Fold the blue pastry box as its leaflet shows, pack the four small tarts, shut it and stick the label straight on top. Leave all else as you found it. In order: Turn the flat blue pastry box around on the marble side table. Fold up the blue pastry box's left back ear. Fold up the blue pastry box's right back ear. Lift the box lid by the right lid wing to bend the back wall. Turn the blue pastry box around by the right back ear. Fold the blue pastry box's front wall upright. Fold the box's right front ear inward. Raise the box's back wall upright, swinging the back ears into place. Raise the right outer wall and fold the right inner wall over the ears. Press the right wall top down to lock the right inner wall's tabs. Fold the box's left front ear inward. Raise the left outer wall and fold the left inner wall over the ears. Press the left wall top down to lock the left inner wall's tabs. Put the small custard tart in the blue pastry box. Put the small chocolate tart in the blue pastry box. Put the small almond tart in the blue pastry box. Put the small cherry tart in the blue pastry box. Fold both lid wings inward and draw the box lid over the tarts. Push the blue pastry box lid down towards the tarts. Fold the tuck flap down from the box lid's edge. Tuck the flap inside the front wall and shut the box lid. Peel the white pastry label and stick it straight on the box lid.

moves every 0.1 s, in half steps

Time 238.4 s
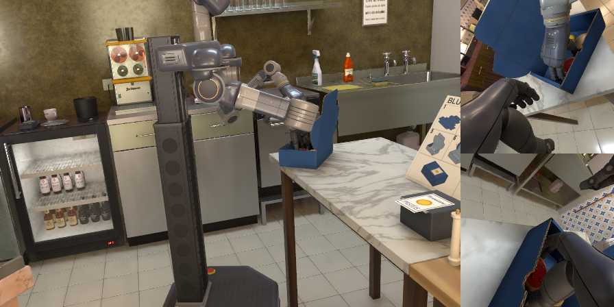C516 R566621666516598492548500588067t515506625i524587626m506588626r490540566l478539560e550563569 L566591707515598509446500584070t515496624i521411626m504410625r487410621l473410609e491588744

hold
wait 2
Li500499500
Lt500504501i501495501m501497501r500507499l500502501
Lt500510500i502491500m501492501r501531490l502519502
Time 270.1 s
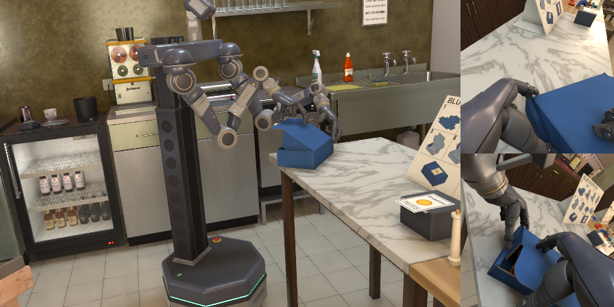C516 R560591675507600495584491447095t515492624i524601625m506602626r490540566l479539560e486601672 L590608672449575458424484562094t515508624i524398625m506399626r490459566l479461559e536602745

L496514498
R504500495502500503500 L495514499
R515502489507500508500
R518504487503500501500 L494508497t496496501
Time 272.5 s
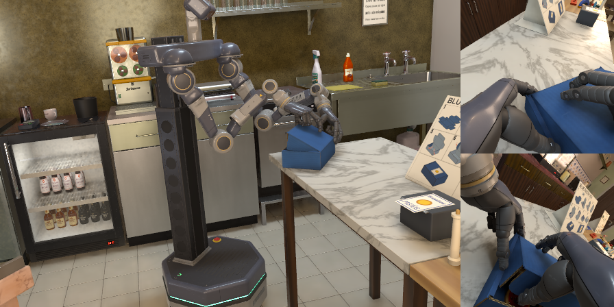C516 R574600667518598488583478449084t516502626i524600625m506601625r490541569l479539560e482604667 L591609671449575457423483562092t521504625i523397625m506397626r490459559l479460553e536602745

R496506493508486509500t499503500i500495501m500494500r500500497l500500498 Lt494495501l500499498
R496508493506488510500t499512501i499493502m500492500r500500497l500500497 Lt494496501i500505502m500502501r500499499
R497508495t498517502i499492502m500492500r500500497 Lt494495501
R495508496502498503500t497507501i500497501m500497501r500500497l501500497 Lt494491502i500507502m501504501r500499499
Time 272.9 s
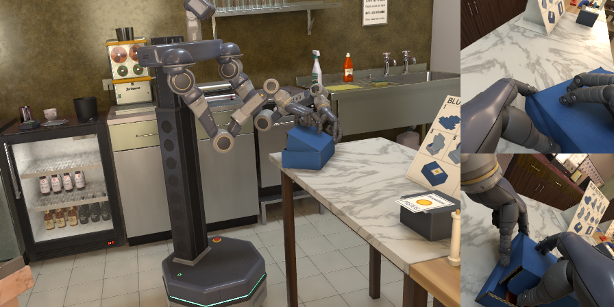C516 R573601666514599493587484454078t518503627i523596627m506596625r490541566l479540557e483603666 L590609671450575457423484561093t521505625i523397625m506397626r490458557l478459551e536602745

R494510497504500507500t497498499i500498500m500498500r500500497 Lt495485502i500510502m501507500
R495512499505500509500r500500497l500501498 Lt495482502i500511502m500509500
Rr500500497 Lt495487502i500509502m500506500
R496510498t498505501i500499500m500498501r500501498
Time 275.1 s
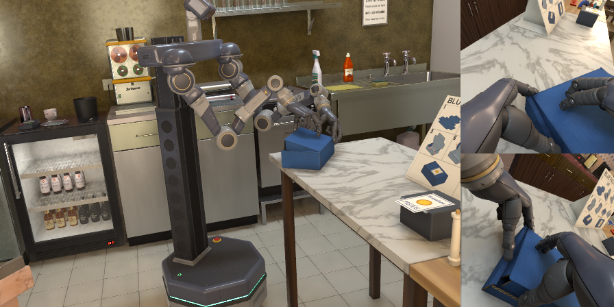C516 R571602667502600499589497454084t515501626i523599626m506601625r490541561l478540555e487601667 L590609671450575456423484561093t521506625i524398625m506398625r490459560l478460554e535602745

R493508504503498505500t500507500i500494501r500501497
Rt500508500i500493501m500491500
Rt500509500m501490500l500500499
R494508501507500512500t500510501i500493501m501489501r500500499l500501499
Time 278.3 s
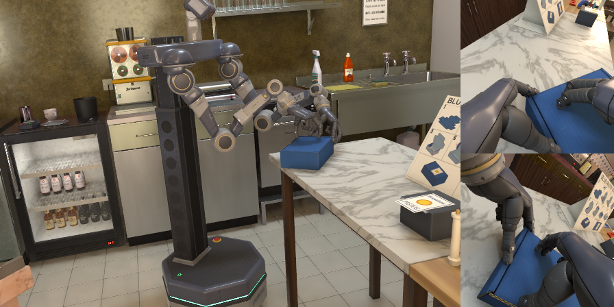C516 R573604666507600496589492455079t515500624i523594625m507594625r490540566l479539560e485602666 L590609671450575457423484562093t521507625i524399626m506399626r490459560l478460554e535602745

R490480503
R487470501
R485460497 L493506499
R479448487501498497500 L496494500
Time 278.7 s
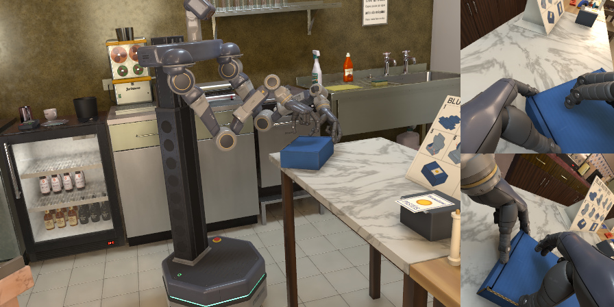C516 R571598667508600496589491455079t515500624i523594625m507594625r490540566l479539560e487601667 L590609671450575457423484562092t521507625i524399626m506399626r490459560l478460554e535602745

R472444475500496496500 L497482499
R464458454497490495500 L500470500
R458476434496482493500 L502462503
R456486426498478492500 L504446519t499497500i500499499m500501500l500500499
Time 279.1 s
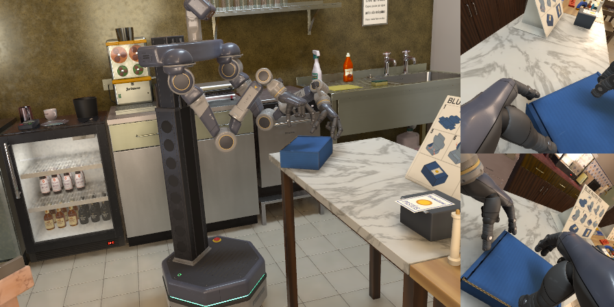C516 R564589657512599495592487462079t515500624i523594625m507594625r490540566l479539560e486602663 L590604672449575457423483562084t515501626i523404627m506399626r490459560l478460554e538600744

R456486426498480492500 L505432536t500507498i500493498m500499500r500502504l501502503
R457486428497480490500 L500434557m500499500
R460488433497480490500 L494446566
R474492459497488495500 L494470542i500497499r500500502l500500502
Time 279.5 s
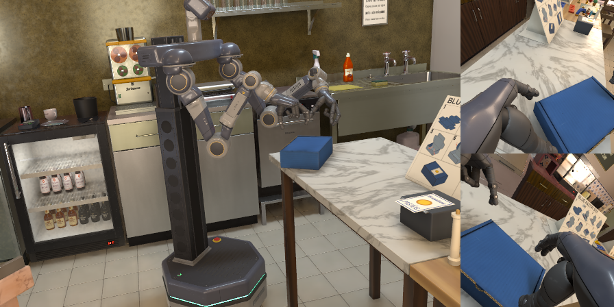C516 R555586641520598496595480478079t515500624i523594625m507594625r490540566l479539560e479606657 L591591683450575457423484562092t515507624i523400626m506398626r491461563l479462557e542598746

R490496487 L496490514
Lr500500502
L500500500r500499501l500499501
Lr499499501
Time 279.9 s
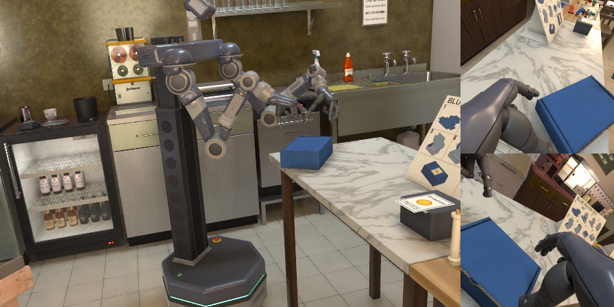C516 R554586639521598495595479479079t515500624i523594625m507594625r490540566l479539560e479606657 L591589685449575457423484562092t515507624i523401627m506398626r491460565l479461559e543597747

hold
hold
R498500501
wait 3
R478498485500496500500 L496496493507520492500t500498501
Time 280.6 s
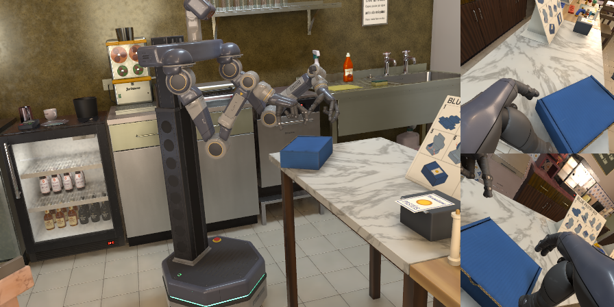C516 R554586639520598495595479479079t515500624i523594625m507594625r490540566l479539560e479606657 L591589685449575457423484562092t515507624i523401627m506398626r490460566l479461559e543597747

R459498468499494498500t500501500i500499500m500499500 L492494486513542483500t500492501i500498499m500503500r500500499l500500499
R452496461501492497500 L490494483514548480500t500496500i501498499r501500500l500501500e544462496
R451496459502492499500t500502500i500498500 L490496483514548480500t500498500i501499499m500504500
R452496461500492500500t500501500i500499500m500499500 L491496484514550480500t500500499i501498498m500504499r500500501l501500501
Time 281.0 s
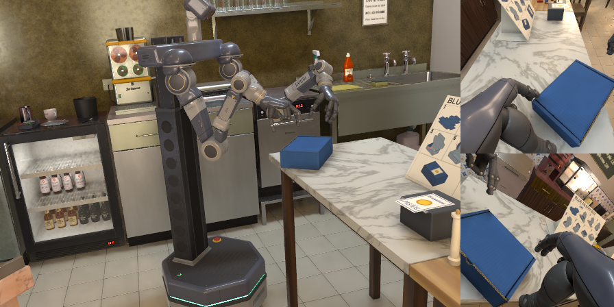C516 R545585632522598497596478484077t515501624i523593625m507593625r490540566l479539560e476607654 L589589682450585483446485583085t515502625i523404627m506401626r490460566l478461559e551590746

R453498462499492498500t500502500i500498500 L488494484514550480500t500497500i500501499m500504500
R453498462499492498500t500501500i500499500m500498500 L489494485514548480500i500503498m500504500
R451496463500492500500t500502500m499500500 L487494485514548480500t500496500i500494498r500500499l500500499
R453496462500492500500t500501500m500499500 L487496485513548479500t500498500i500492498m500503500r500500499l500500499e532456496
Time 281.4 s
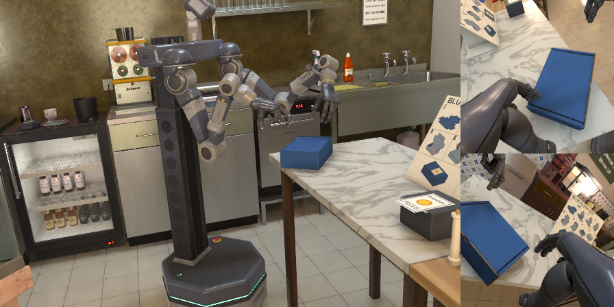C516 R535585623523597498597477491074t515502624i523591625m506592625r490540566l479539560e474607651 L588588680462592511479480596078t515499625i523406627m506406625r490460566l479461560e558582741

R453496462500492500500i500499500m500498500 L487496485513548479500t500497500i500499499m500504500r500500501l499500500e536448511
R454496464500492500500e509496483 L489496488514548480500t499500500i500508500m501500500r500500501l500500501e535442510
R454496464501492497500t500502500i500498500m500499500e511494482 L489498488514548480500t500494500i500502500m500502500r500500499l501500500e531444501
R453498462501492497500t500501500m500499500e499496470 L489498488512548481500t500499500i500499499r500500499l501500500e526444497
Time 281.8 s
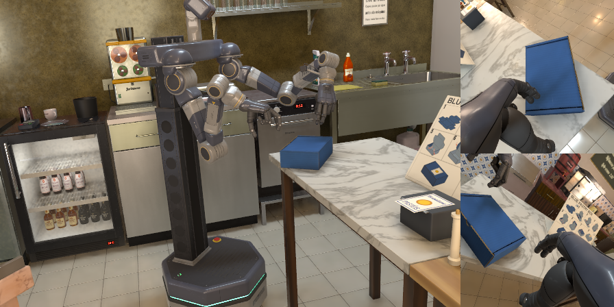C516 R525584615524597499597476497072t515503624i523590625m506590625r490540566l479539560e475606648 L586588677485594531511470595074t515496625i523407626m506408625r490460566l479461560e565570743

R451496463500492500500e470500451 L486496487513548483500i500502499e519450489
R448496477500492500500e441506449 L484496488514548480500i500503500m500501500r500500501e516452484
R442500492500492500500e426508459 L484498488514548480500i500504500e512456484
R441500501500492500500e424508472 L485498490514548480500t500493500m500504500r500500499l500500499e512454484
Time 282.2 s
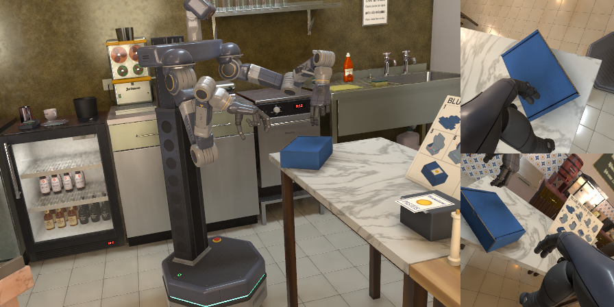C516 R514584609525597501597475503071t516504624i523589625m506590625r490540566l479539560e464607638 L585588675513590542540456581071t515496625i523408626m506410625r490460566l479461559e569559740

R440498504502494499500e425504478 L486498492512548481500t500500499m500501500r499500500l500500501e508462482
R438498505501494497500e428502486 L486498492512548481500t500496500i500502500m500502500r500500499l500500499e506464483
R437498503499492498500e430500490 L487500494514548480500t500503500i500501500m500498500r500500501l500500501e504462484
R439498502500492500500e432496493 L487500494514548480500e502470483
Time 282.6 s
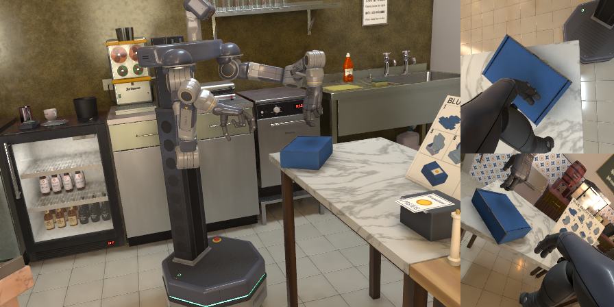C516 R501583610526597502596474509071t516504624i523589625m506590625r490540566l479539560e448608635 L583587673542581541558441556066t515493625i523411625m506412625r490460566l479461559e571550737

R444498502502494499500e438494496 L487500494513544483500t500503500e499482482
R464500502502496499500e462496498 L492498498507526489500
Re487498498
L501500502500500500500
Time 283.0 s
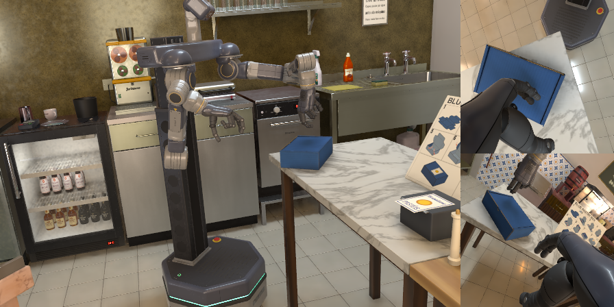C516 R493583611526596504596473512071t516504624i523589625m506590625r490540566l479539560e439608635 L582587671557574536563433539069t515495625i523411625m506411625r490460566l479461560e571548734

hold
hold
R497498502
L499498505
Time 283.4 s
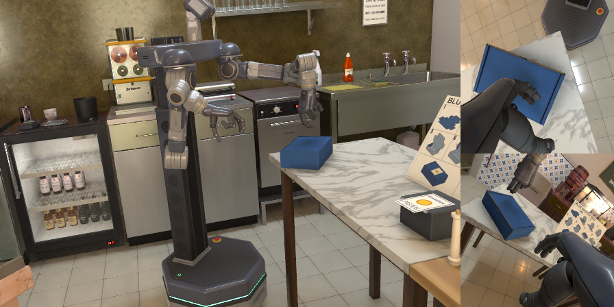C516 R493583611526596504596474512071t516504624i523589625m506590625r490540566l479539560e439607634 L582587671557574536563433539069t515495625i523411625m506411625r490460566l479461560e571548734

hold
hold
hold
B501498499
